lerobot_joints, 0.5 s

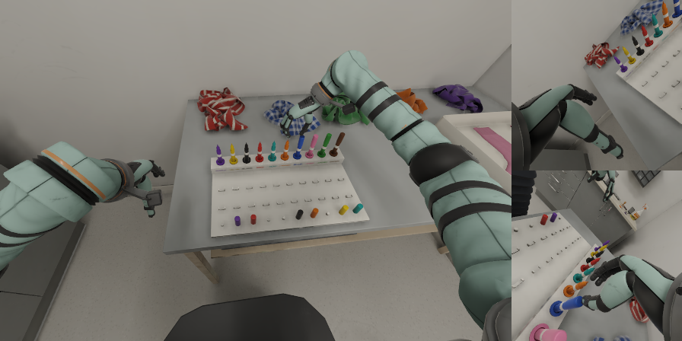R joints 68 46 -35 67 129 -103 -28, 589 -194 146, 0 -1 -100, 5 100 -1, 28, tips 13 19 104, 20 59 105, 5 60 105. L joints 49 49 -27 144 108 -153 133, 400 170 177, 0 0 -100, -100 0 0, 81, tips 13 10 103, 18 -89 104, 3 -90 105. Torso joints 223. Base. Camera 153 -10 539, 61 -9 -79, -13 -99 2
{"right_j1.pos": 68.0, "right_j2.pos": 45.8, "right_j3.pos": -35.2, "right_j4.pos": 66.9, "right_j5.pos": 128.7, "right_j6.pos": -103.4, "right_j7.pos": -27.7, "right_grip.pos": 35, "right_thumb_x.pos": 12.9, "right_thumb_y.pos": 18.8, "right_thumb_z.pos": 104.2, "right_index_x.pos": 20.0, "right_index_y.pos": 59.2, "right_index_z.pos": 105.0, "right_middle_x.pos": 5.1, "right_middle_y.pos": 59.8, "right_middle_z.pos": 105.4, "left_j1.pos": 48.6, "left_j2.pos": 49.0, "left_j3.pos": -27.0, "left_j4.pos": 144.0, "left_j5.pos": 108.1, "left_j6.pos": -152.9, "left_j7.pos": 133.0, "left_grip.pos": 100, "left_thumb_x.pos": 12.7, "left_thumb_y.pos": 10.3, "left_thumb_z.pos": 103.3, "left_index_x.pos": 17.8, "left_index_y.pos": -89.1, "left_index_z.pos": 104.2, "left_middle_x.pos": 3.4, "left_middle_y.pos": -89.6, "left_middle_z.pos": 105.2, "t1.pos": 222.9, "forward.pos": 0.0, "left.pos": 0.0, "turn_left.pos": 0.0}

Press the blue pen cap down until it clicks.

{"right_j1.pos": 67.2, "right_j2.pos": 44.7, "right_j3.pos": -35.0, "right_j4.pos": 64.8, "right_j5.pos": 127.5, "right_j6.pos": -102.8, "right_j7.pos": -30.1, "right_grip.pos": 35, "right_thumb_x.pos": 12.8, "right_thumb_y.pos": 18.4, "right_thumb_z.pos": 104.3, "right_index_x.pos": 20.1, "right_index_y.pos": 58.9, "right_index_z.pos": 105.0, "right_middle_x.pos": 5.0, "right_middle_y.pos": 59.3, "right_middle_z.pos": 104.8, "left_j1.pos": 48.6, "left_j2.pos": 48.5, "left_j3.pos": -26.9, "left_j4.pos": 143.3, "left_j5.pos": 107.9, "left_j6.pos": -153.0, "left_j7.pos": 132.5, "left_grip.pos": 100, "left_thumb_x.pos": 12.7, "left_thumb_y.pos": 10.3, "left_thumb_z.pos": 103.3, "left_index_x.pos": 17.8, "left_index_y.pos": -89.0, "left_index_z.pos": 104.3, "left_middle_x.pos": 3.4, "left_middle_y.pos": -89.5, "left_middle_z.pos": 105.3, "t1.pos": 222.5, "forward.pos": 0.2, "left.pos": 0.0, "turn_left.pos": 0.0}
